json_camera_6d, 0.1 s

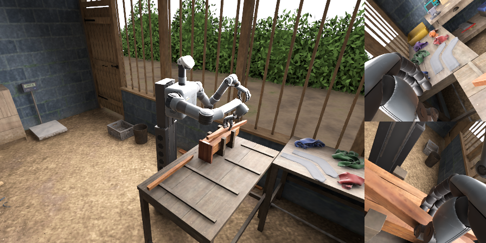R 368 56 1686, 1 90 44, -64 -33 69, 19, tips 17 30 123, 25 65 124, 6 65 124, -14 65 121. L 552 -193 1867, 15 93 32, -77 -9 63, 32, tips 17 -23 123, 26 -71 125, 6 -71 124, -15 -72 121. Base. Camera 1815, 0 -90 -44
{"right": {"position": [0.368, 0.056, 1.686], "rotation": [-0.769, 0.284, -0.573, -0.640, -0.333, 0.693], "gripper": 0.019, "thumb": [0.017, 0.030, 0.123], "index": [0.025, 0.065, 0.124], "middle": [0.006, 0.065, 0.124], "ring": [-0.014, 0.065, 0.121]}, "left": {"position": [0.552, -0.193, 1.867], "rotation": [-0.615, 0.344, -0.710, -0.774, -0.093, 0.626], "gripper": 0.032, "thumb": [0.017, -0.023, 0.123], "index": [0.026, -0.071, 0.125], "middle": [0.006, -0.071, 0.124], "ring": [-0.015, -0.072, 0.121]}, "base": [0.000, 0.000, 0.000]}

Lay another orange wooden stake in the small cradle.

{"right": {"position": [0.358, 0.055, 1.718], "rotation": [-0.654, 0.335, -0.678, -0.756, -0.284, 0.590], "gripper": 0.004, "thumb": [0.021, 0.062, 0.109], "index": [0.023, 0.044, 0.116], "middle": [0.006, 0.057, 0.120], "ring": [-0.014, 0.059, 0.119]}, "left": {"position": [0.551, -0.194, 1.867], "rotation": [-0.615, 0.343, -0.710, -0.774, -0.092, 0.626], "gripper": 0.032, "thumb": [0.017, -0.022, 0.123], "index": [0.025, -0.071, 0.125], "middle": [0.006, -0.071, 0.124], "ring": [-0.015, -0.072, 0.121]}, "base": [0.000, 0.000, 0.000]}
